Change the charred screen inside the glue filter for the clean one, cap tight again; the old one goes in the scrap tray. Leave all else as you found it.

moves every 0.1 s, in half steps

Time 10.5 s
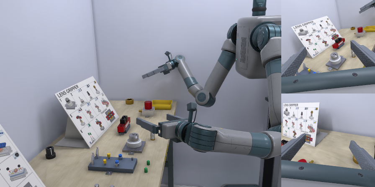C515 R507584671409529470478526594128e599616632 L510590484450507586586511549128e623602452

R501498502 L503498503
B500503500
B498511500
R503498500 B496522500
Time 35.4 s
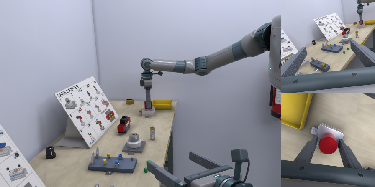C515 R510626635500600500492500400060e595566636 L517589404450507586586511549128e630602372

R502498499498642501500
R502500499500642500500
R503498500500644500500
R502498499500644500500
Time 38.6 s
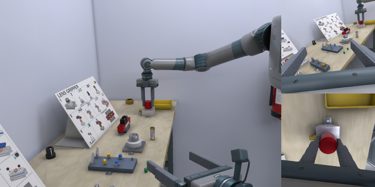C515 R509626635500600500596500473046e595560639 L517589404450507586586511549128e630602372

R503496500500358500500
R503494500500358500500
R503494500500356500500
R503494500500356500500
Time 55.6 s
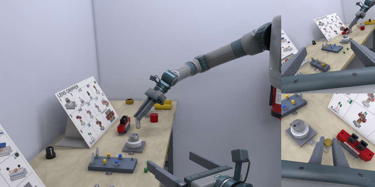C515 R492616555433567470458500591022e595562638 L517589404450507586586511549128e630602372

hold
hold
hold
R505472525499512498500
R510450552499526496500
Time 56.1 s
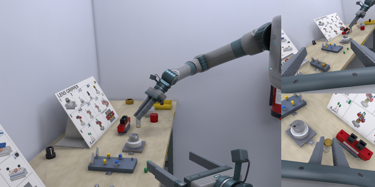C515 R492613556432568471461500592022e595561638 L517590404450507586586511549128e630602372

R516438586500536494500
R523448610502538493500
R525468628503540495500
R528484637502540496500
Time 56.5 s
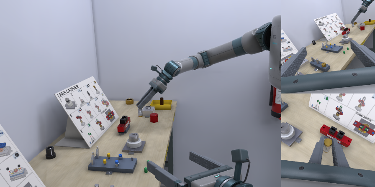C515 R495605574430570487482500598022e600556644 L517589404450507586586511549128e630602372

R529496641500540497500
R530500646500540497500
R530498646500540500500
R531498644501540502500
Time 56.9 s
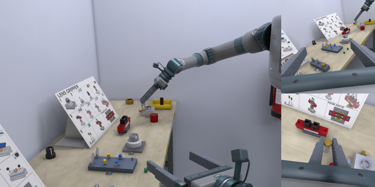C515 R500605598430571503504501600022e610553651 L517589404450507586586511549128e630602372

R531498644501540502500
R530496643503540503500
R530498640503542503500
R530500630504540505500
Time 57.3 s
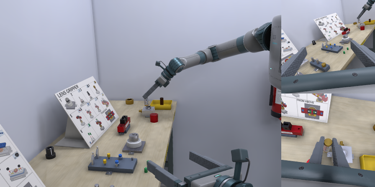C515 R504606621431570519527500596022e619549656 L517589404450507586586511549128e630602372

R525502613502540506500
R521510592502536506500
R515522561501526504500
R510532533
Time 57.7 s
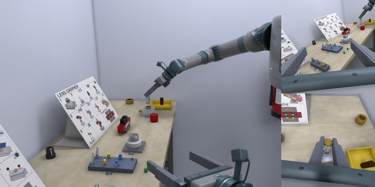C515 R507608635434568532544501590022e623549658 L517589404450507586586511549128e630602372

R505526515
R504514505
R503504500
hold
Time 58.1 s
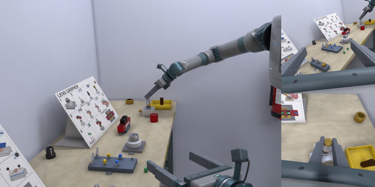C515 R508611636434568533545500589022e624550658 L517589404450507586586511549128e630602372

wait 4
R500496497
hold
hold
hold
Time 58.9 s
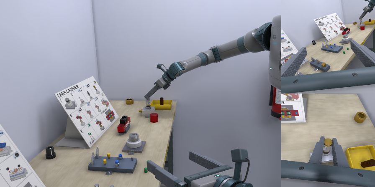C515 R507611636434568533545500589022e623551658 L517589404450507586586511549128e630602372

hold
R503504500
R503510500
R503514500
R503516500
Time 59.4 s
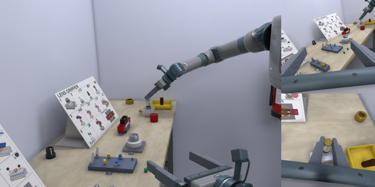C515 R507612636434568533545500589022e623551657 L517589404450507586586511549128e630602372

R503522500
R503530500
R502536499
R502540499
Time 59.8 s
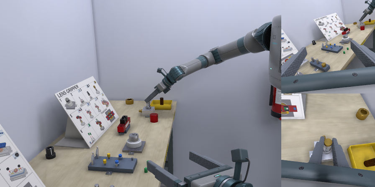C515 R507618636434568533545500589022e623553657 L517589404450507586586511549128e630602372

R502538499
R503532500
R503520500
hold
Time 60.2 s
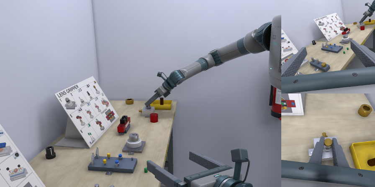C515 R508623636434568533545500589022e623556656 L517589404450507586586511549128e630602372

R502502499
hold
hold
R500500500500500500534
hold
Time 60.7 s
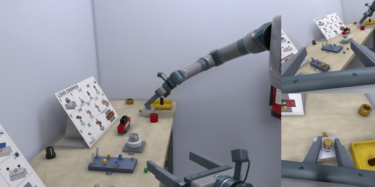C515 R508623636434568533545500589037e623556656 L517589404450507586586511549128e630602372

hold
hold
R503480500
R503452500
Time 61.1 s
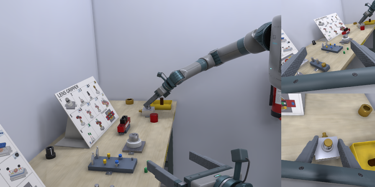C515 R507622636434568533545500589056e623556656 L517589404450507586586511549128e630602372

R505432488497502497518
R510430468490504488500
R515450440481506477500
R520478412472510464500
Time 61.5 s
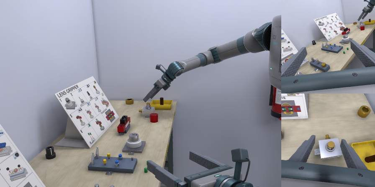C515 R509612631440574530547502588074e621552656 L517589404450507586586511549128e630602372

R526504391465512453500
R528518379463514447500
R529534386463514445500
R528550400465516443500
